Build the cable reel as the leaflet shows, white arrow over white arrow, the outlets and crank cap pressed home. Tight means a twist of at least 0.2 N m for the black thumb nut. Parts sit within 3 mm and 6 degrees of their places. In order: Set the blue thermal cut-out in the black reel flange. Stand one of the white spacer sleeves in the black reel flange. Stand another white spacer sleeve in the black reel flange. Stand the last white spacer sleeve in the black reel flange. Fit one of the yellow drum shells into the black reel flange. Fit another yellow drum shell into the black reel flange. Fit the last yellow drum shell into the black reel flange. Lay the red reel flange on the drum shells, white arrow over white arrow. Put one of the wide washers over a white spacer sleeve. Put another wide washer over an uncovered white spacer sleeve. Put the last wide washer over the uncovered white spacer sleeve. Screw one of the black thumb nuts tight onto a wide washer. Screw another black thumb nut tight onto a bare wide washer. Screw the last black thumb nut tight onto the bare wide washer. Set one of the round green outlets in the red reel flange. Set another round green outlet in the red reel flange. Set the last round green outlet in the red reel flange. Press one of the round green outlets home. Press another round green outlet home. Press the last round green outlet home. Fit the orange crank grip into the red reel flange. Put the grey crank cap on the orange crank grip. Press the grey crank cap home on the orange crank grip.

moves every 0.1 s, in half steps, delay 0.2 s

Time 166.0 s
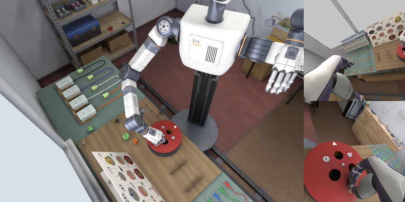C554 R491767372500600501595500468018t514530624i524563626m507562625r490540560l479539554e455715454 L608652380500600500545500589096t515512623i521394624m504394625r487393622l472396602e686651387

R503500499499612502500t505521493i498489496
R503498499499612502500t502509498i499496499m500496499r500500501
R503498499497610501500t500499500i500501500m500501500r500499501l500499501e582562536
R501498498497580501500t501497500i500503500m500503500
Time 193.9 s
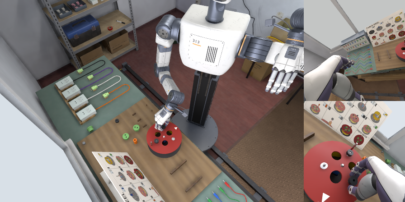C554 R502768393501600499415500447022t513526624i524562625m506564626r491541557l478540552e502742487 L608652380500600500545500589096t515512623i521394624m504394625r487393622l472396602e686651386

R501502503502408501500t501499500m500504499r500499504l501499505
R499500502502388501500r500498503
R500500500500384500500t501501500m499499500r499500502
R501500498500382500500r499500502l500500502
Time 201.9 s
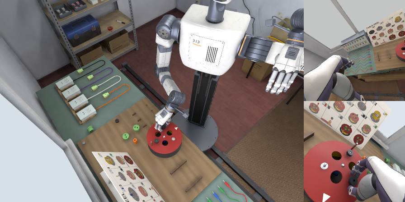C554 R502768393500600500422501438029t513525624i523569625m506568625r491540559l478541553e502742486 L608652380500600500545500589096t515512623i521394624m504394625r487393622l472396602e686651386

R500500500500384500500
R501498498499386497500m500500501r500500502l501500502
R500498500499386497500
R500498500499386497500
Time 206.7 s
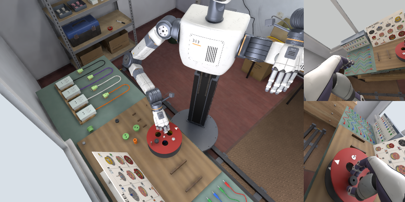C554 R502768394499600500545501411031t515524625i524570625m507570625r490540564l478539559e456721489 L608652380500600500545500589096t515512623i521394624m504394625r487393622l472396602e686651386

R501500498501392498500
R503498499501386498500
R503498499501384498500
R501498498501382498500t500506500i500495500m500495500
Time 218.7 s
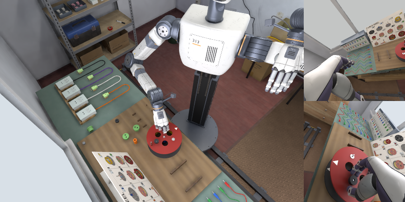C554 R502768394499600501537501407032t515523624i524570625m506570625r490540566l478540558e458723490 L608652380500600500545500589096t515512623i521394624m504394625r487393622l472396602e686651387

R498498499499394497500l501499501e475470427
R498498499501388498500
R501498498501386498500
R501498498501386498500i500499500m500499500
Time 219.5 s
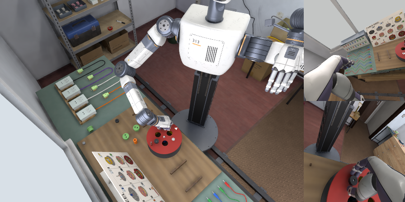C554 R502768394500600500592500539027t515525624i524567626m506567625r490540566l479539560e449709457 L608652380500600500545500589096t515512623i521394624m504394625r487393622l472396602e686651387

R500500500502484501500t500499500i500495500m500495500
Rt500501500i500499500m500499500
Rt501513497i499495498m500496498r500500498l500501498
Rt502524493i498490496m499491496r500500497l500500497
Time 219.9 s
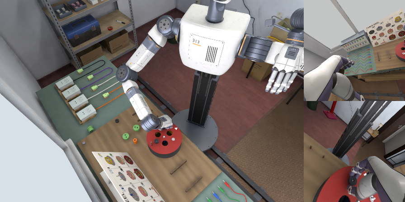C554 R502768394500600500575500566022t515526624i524563626m506563626r490540566l479539560e453708446 L608652380500600500545500589096t515512623i521394624m504394625r487393622l472396602e686651387

Rt502524492i498489496m499490495l501500497
R500502500500510500500t502525492i498487496m500488495r500500497l501501497
R502506501500526500500r500500497l501501497
R502508501500554500500t501525491m500488495r500500497
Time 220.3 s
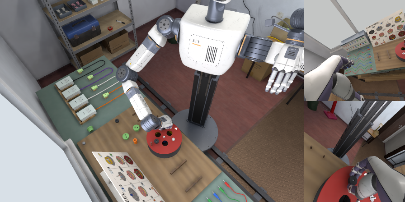C554 R502768394500600500576500565018t516529624i523562625m506563625r490540563l479539557e453708446 L608652380500600500545500589096t515512623i521394624m504394625r487393622l472396602e686651387

R500508500500584500500t502527489i498487495m499486494r500500497l500500498
R500508500500602500500l500500498
R498508499500610500500t506527490r499501497l500500498e475506598
R499506497498594499500i498489496l500501498e480500582
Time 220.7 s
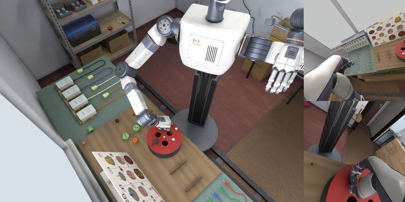C554 R502768394500600501597500525017t512530624i524560625m507563625r491540559l479540553e450710455 L608652380500600500545500589096t515512623i521394624m504394625r487393622l472396602e686651387

R498506496498564499500
R498506496500544500500t510527490r500501499l500501499
R497506498500540500500
R498502499500486500500
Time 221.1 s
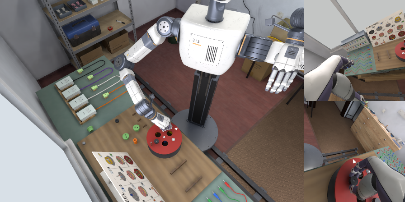C554 R502769394500600500595500468016t510530623i524559624m507564625r490541557l479541551e446711471 L608652380500600500545500589096t515512623i521394624m504394625r487393622l472396602e686651387

Rt511527490m498484493r500501499
R499502497
hold
R500502500500502500500
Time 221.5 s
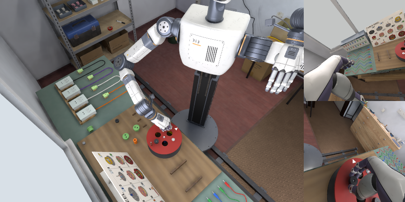C554 R502768394500600500596500471017t514529624i524559625m506563625r490542556l478541551e446710471 L608652380500600500545500589096t515512623i521394624m504394625r487393622l472396602e686651387

R500504500500506500500t508531487i497487495m500484492r500501500
R498506499500514500500t508532486m500483492
R498508499500520500500
R500508500500522500500
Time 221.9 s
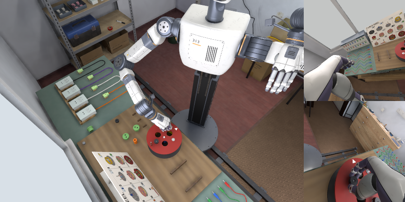C554 R502769394500600500595500469016t514530624i524559625m506563625r490543556l478541551e446710471 L608652380500600500545500589096t515512623i521394624m504394625r487393622l472396602e686651387

R498508499500522500500
R498506499500524500500
R498506499500524500500t510532486
R497508501502524501500
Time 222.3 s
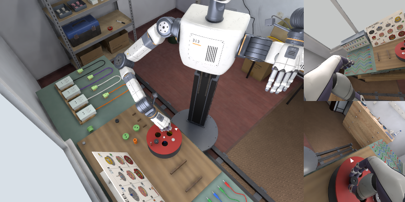C554 R503769394501600500589499455016t513530624i524559624m507563625r490543556l478541551e446711475 L608652380500600500545500589096t515512623i521394624m504394625r487393622l472396602e686651387

R497506501502524501500
R497506501500524500500
R497506501500520500500
R497506501500514500500
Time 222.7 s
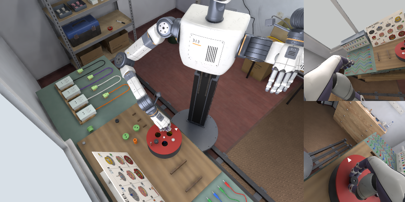C554 R503769394501600500581500442016t514530624i524558624m507563625r490543556l478541551e446711478 L608652380500600500545500589096t515512623i521394624m504394625r487393622l472396602e686651387

R497506501502512501500
R497506501502510501500
R497506501502510501500t511532486m498481491
R497506501500510500500
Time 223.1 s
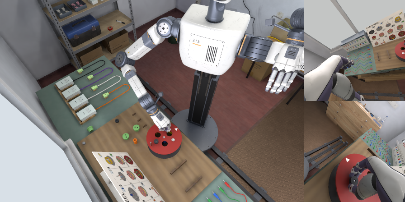C554 R503769394501600500575499434016t514530623i524558624m507564625r490543556l478541551e447712480 L608652380500600500545500589096t515512623i521394624m504394625r487393622l472396602e686651387

R497506501500508500500
R496506500502508501500
R498500499500500500500
hold
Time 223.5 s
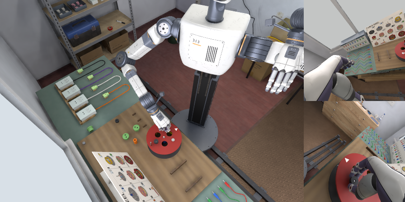C554 R503769394501600499572499431015t515530624i524558624m504563625r490543556l478541551e447712481 L608652380500600500545500589096t515512623i521394624m504394625r487393622l472396602e686651387

hold
hold
hold
Rt508530487m501482492
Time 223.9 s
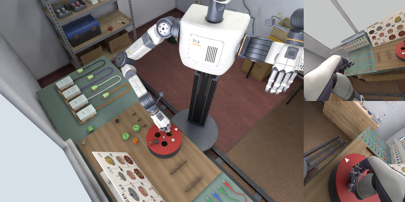C554 R503769394501600499573499432015t516530624i524558624m504563625r490543556l478541551e447712481 L608652380500600500545500589096t515512623i521394624m504394625r487393622l472396602e686651386

Rt504515495i499495498m501491497
R500500500t500499500i500501500m499500500
Rt500498500i500502500m499502500
Rt501496500i500504500m499504500
Rt501494500i500510500m500507500r500499502l500499501
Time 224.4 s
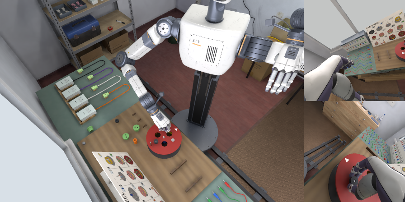C554 R503769394501600499573499432018t515529624i524559624m505564625r490543556l478541551e447712481 L608652380500600500545500589096t515512623i521394624m504394625r487393622l472396602e686651386

Ri500510501m501507500r500497504l500499503
Rt499497501i500506501m502502500r500498506l500498506
hold
Rm501499500l500500503
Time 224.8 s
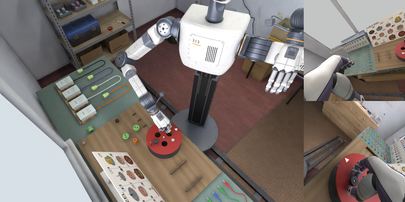C554 R503769394501600499573499431032t516523624i524568625m504571625r490541558l478540552e447712481 L608652380500600500545500589096t515512623i521394624m504394625r487393622l472396602e686651386

Rr500500502l501500502
Rr500500502
Rr500500502l500500502
R497482501i500501500r500500502
R492452502m500501500l500500501
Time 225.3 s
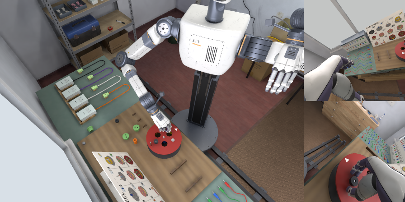C554 R503769394501600499573499431033t515522625i524570625m506571625r490541564l479539558e447712481 L608652380500600500545500589096t515512623i521394624m504394625r487393622l472396602e686651387

R466448509500496500500t500498500i500503500m500503500
R431468522500490500500
R407496531500486500500
R399516532500486500500
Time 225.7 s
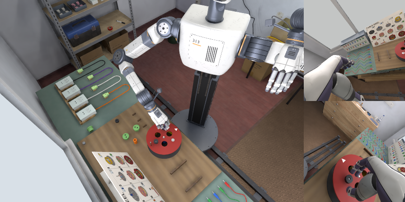C554 R498761395501600499574499433036t515521625i524572625m506573625r490541566l478539559e444708482 L608652380500600500545500589096t515512623i521394624m504394625r487393622l472396602e686651387

R400526531502486501500
R398528530502486501500
R400528531500486500500
R399528532500486500500
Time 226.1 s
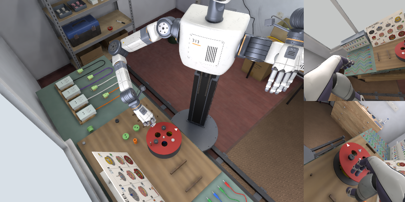C554 R477764402500600500580499441038t515520625i524573625m506574625r490541566l478539559e438699490 L608652380500600500545500589096t515512623i521394624m504394625r487393622l472396602e686651387

R399528532502486501500
R401528532502484501500
R400528531499484502500
R400528531499486502500
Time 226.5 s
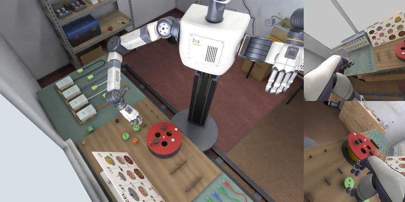C554 R455770409501600500586500449038t515520625i524573625m506574625r490541566l478539559e437695494 L608652380500600500545500589096t515512623i521394624m504394625r487393622l472396602e686651387

R400526531502486501500
R402526530502486501500
R420530525501488503500
R449536517501492503500
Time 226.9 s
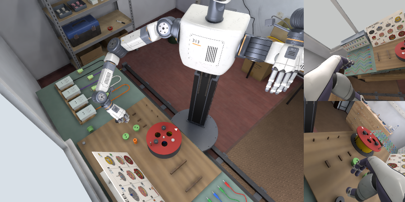C554 R434775415501600500591499459038t515520625i524573625m506574625r490541566l478539559e437696492 L608652380500600500545500589096t515512623i521394624m504394625r487393622l472396602e686651387

R473530509
hold
R498502499
hold
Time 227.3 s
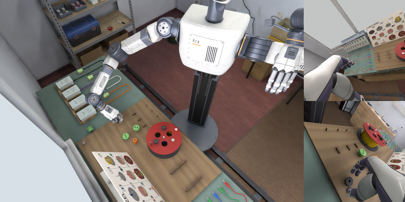C554 R424781419500600500593500463038t515520625i524573625m506574625r490541566l478539559e438700486 L608652380500600500545500589096t515512623i521394624m504394625r487393622l472396602e686651387

hold
R501506498500498500500
R502514497t500503500i500498500m500499500
R502522497t500507500i500495500m500495500
